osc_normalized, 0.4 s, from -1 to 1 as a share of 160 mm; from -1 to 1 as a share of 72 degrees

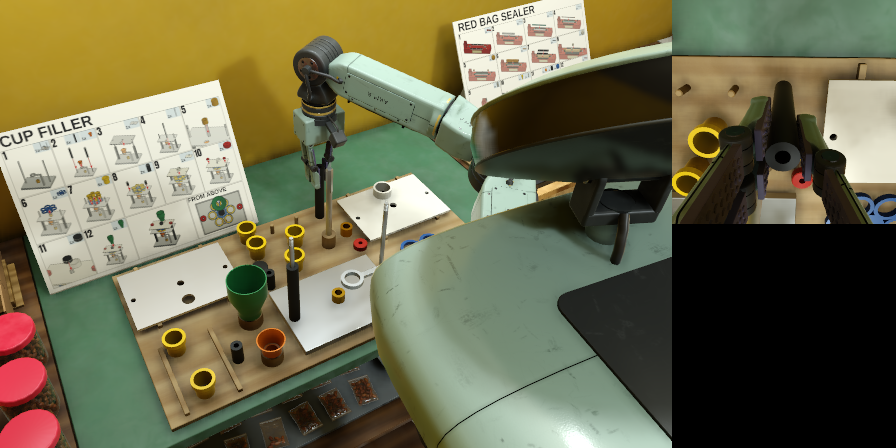R 814 -8 121, 0 0 -100, 13 -99 0, 17. Base. Camera -91 338 864, 68 -29 -67, -38 -93 2

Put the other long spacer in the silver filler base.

[-0.013, -0.003, 0.406, 0.000, 0.000, 0.000, 0.99, 0.000, 0.000, 0.000]
